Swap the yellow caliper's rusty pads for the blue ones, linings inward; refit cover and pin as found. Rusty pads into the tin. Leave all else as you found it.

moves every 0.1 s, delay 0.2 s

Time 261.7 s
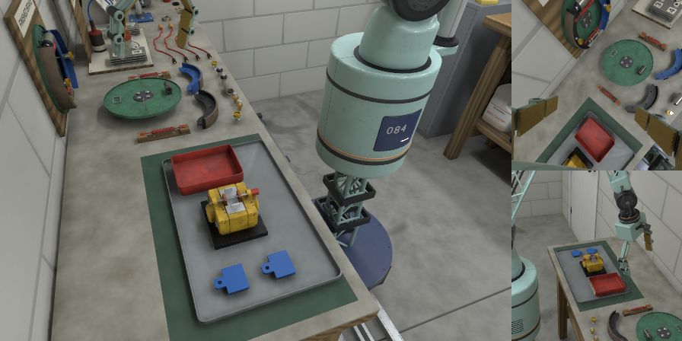C542 R433584451471596497560520577176e516401459

hold
B497500500
B489500500
B478500500
B466500500
B455500500
B447500500
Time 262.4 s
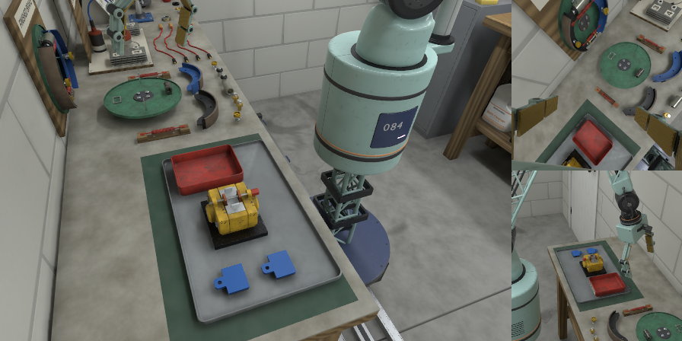C542 R431584457471596498561520577176e515401462

B440500500
B436500500
B434500500
B434500500
B435500500
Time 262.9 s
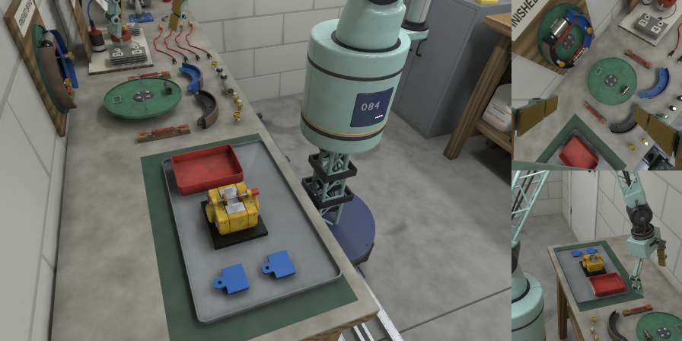C542 R421584484471596498561520577176e506401488

B439500500
B445500500
B454500501
B463500501
B473500500
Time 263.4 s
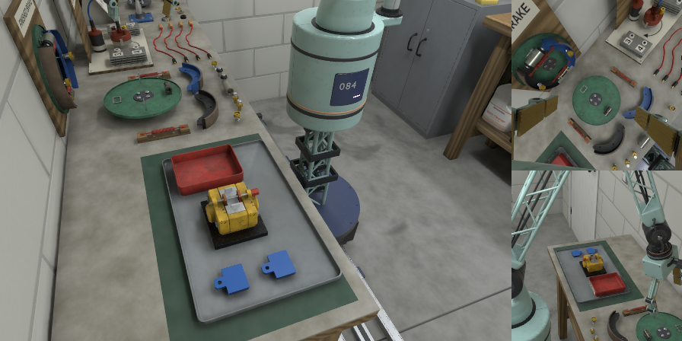C542 R411584513471596497561521577176e495401518

B485500500
hold
hold
hold
hold
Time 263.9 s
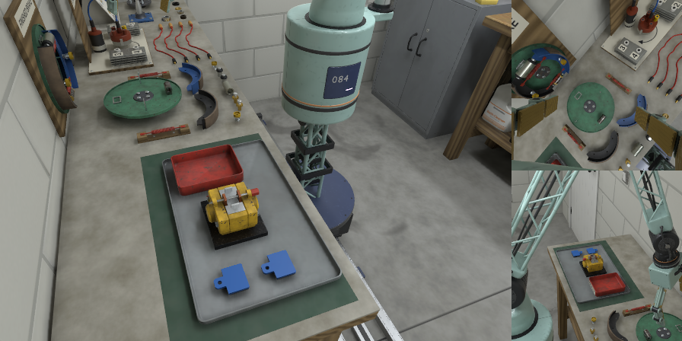C542 R408584522471596497560521577176e491401530

hold
hold
hold
R505502492500498499460
R512504482500497498460
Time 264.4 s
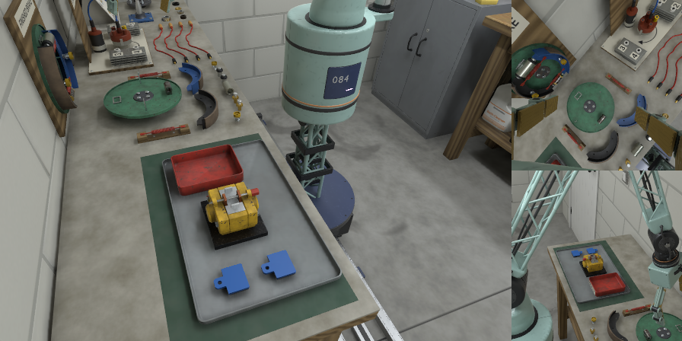C542 R408584522471596497560520577176e491401529

R520507469501494497460
R527509459501492496500
R530511452501490495460
R532511450501490494460
R532511450502490493460
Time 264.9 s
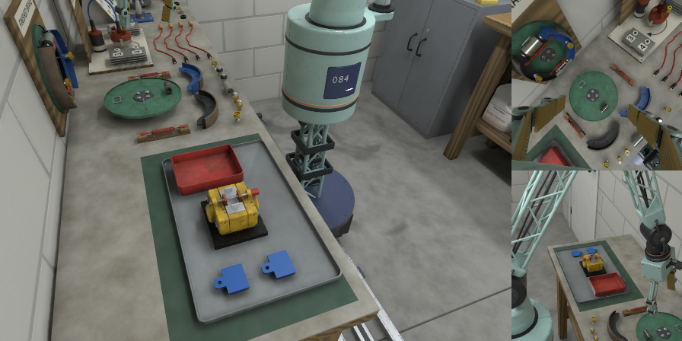C542 R417587509475597497554517582142e492401523

R532511450503490493460
R532512449505490494460
R532512450506490495460
R531512453506490497460
R529511457506490498500
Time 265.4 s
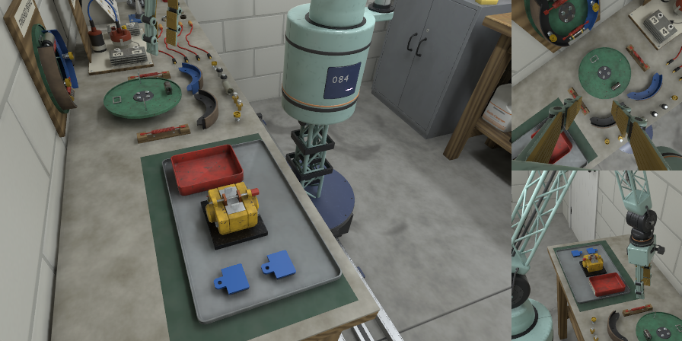C542 R432592483484599502540505592070e493403506

R528511459507490499500
R527511460507491501500
R526510461507491502500
R526510463507491504500
R525510463507490505500
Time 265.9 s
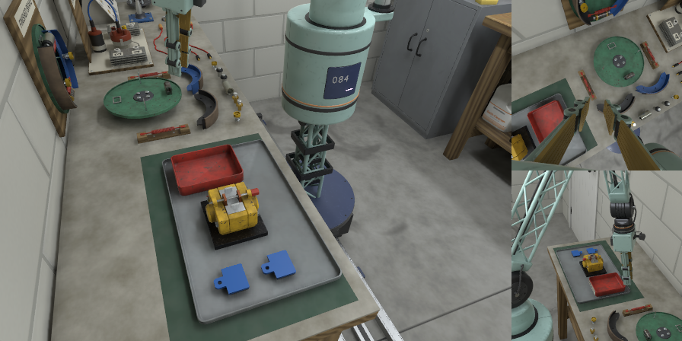C542 R446597462482597514525491597037e498407484

R526510463506490507500
R526509464504489508500
R527510464503489509500
R528511463502489510500
R528511462501488510500
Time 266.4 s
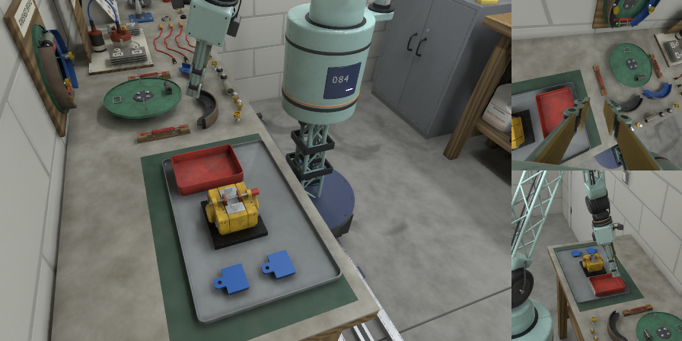C542 R460602443467592521509481598037e509413461

R530511460499487511500
R532512457497487511500
R534513454494487510500
R533514453492487508500
R533514454491488506500
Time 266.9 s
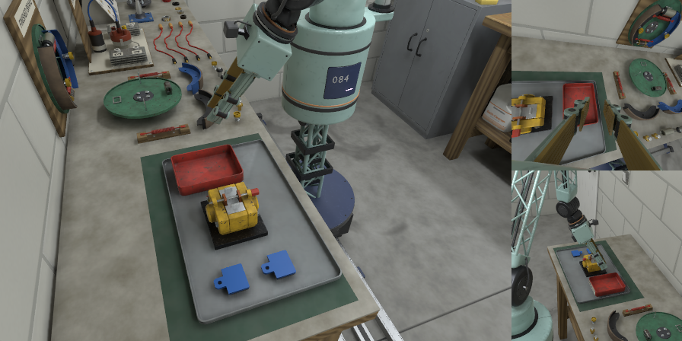C542 R475608422446583512492481598037e527421439

R533514453490489504500
R532514453490490503500
R531514453490490501500
R528515456492492500500
R523514462494493499500
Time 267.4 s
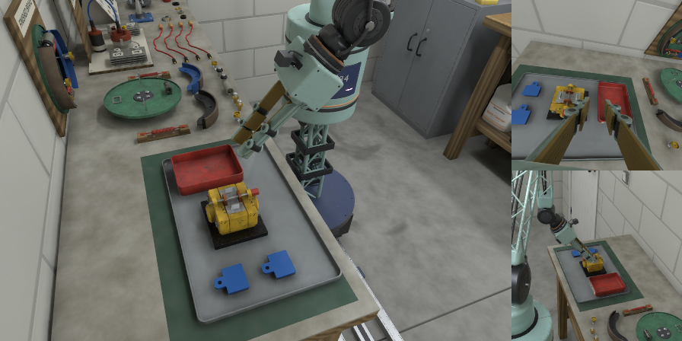C542 R492615398438577490475493597037e545432423

R515513472496495499500
R508511482
R501508492
R499505497499499499500
hold
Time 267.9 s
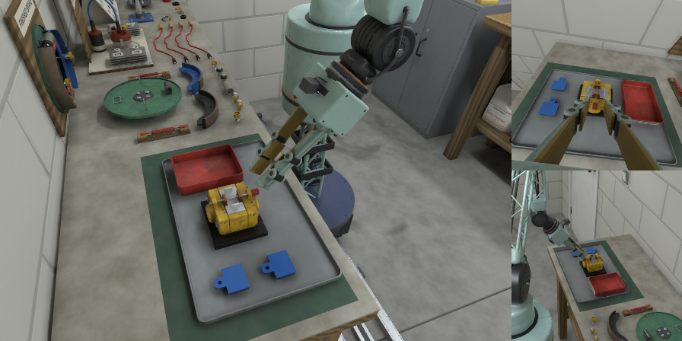C542 R501622383439576480468499595037e554440414

hold
hold
R496506499500499500500
R494512498
R493516498
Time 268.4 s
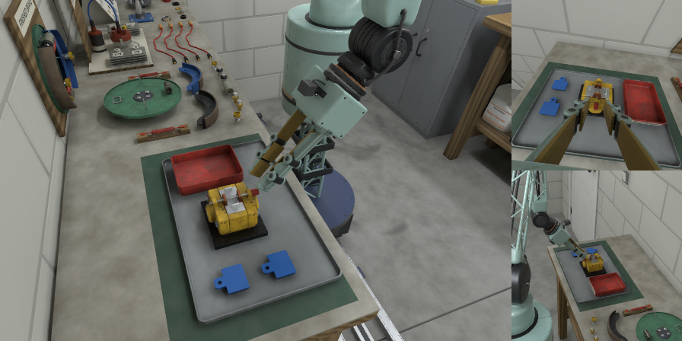C542 R501623383439576479467500594037e553441413

R495515498
R497510499500500501500
R498505500
hold
R499500500
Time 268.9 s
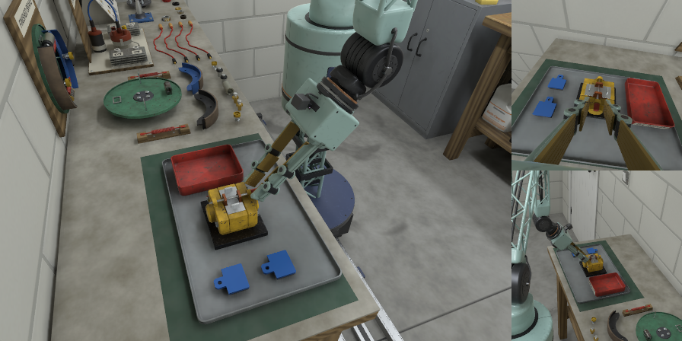C542 R498630382439576479466499594037e551447408

hold
hold
R500500500500500500463
hold
hold
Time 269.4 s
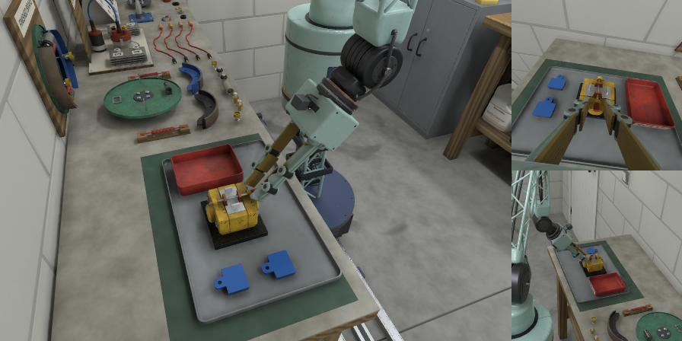C542 R498630382439576478466499594037e550448408

hold
hold
hold
R502500501
R511500504
R522500508
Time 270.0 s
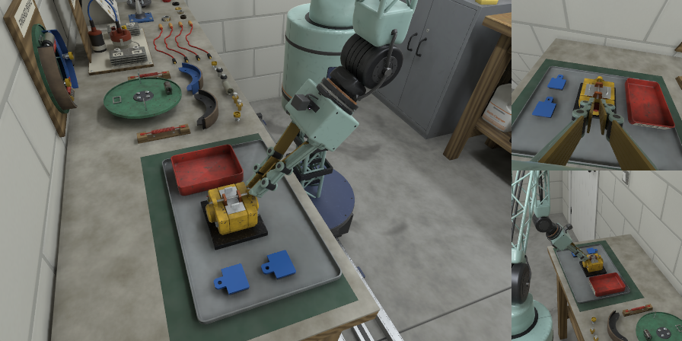C542 R498630382439576478466499594013e550448408

R535500512
R542500515
R546500517
R544499514
R533493501
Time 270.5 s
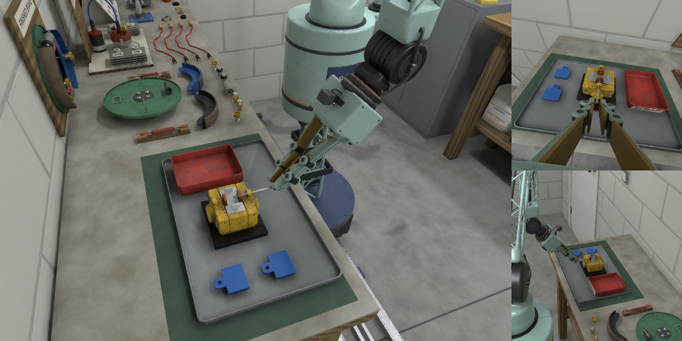C542 R513630387438576478466500594013e563448407

R519486484
R505488465502501497500
R498497453501500496500
R495516453500500496500
R494532462499499497500
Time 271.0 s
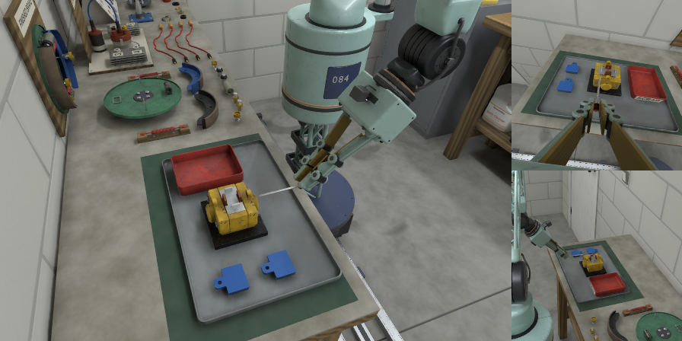C542 R525626381439577480467498594013e576444411

R495541475
R497540487498498499500
R499531496498499499500
R499521500
R500511501
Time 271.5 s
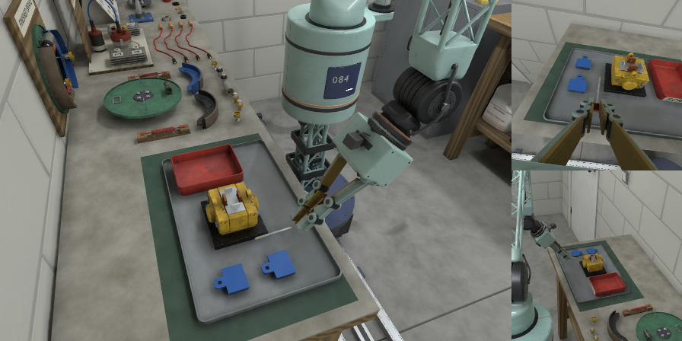C542 R523642367442579481467499594013e571457401

R500505500
R500502500
hold
hold
hold
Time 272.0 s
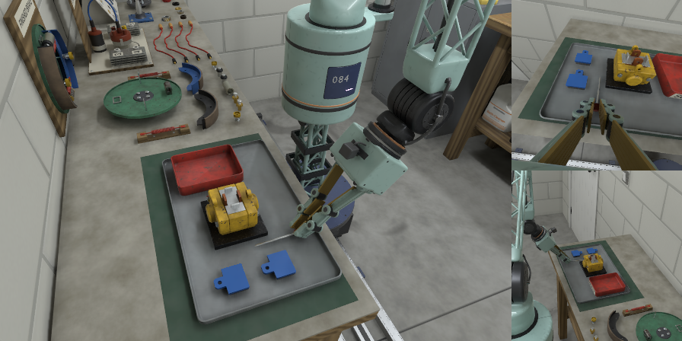C542 R523647367442579480467500594013e571462397

R500500500500500500540
R500500500500500500540
R500500500500500500540
R500500500500500500540
R500500500500500500540
R500500500500500500532
hold
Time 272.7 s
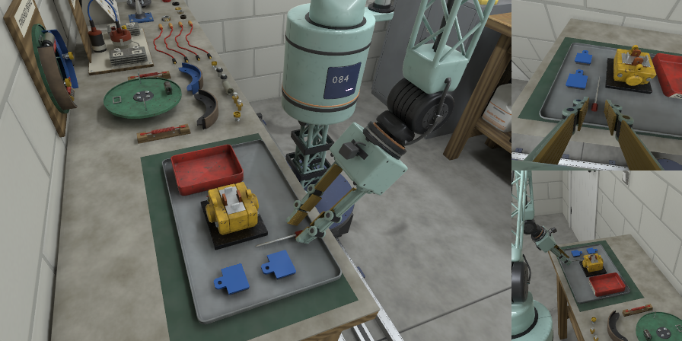C542 R523647367442579480467500594049e571462397

hold
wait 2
R500496500
R500488500
R494477502
R484466505
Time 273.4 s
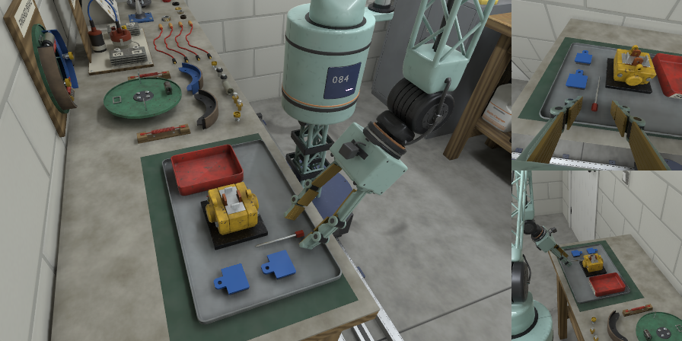C542 R523646367442579480467500594073e571462398

R472462509500500501500
R464462512
R458468514499500502500
R454472515499501503500
R453480515
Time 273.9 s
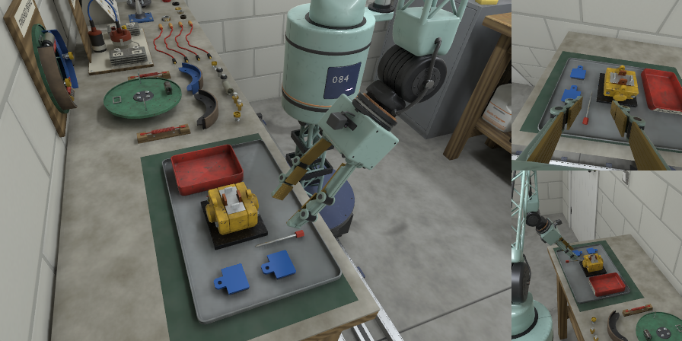C542 R513630370442579479466500594073e562447408

R452488515500501503500
R457500512
R470513506
R482520501
R491519498
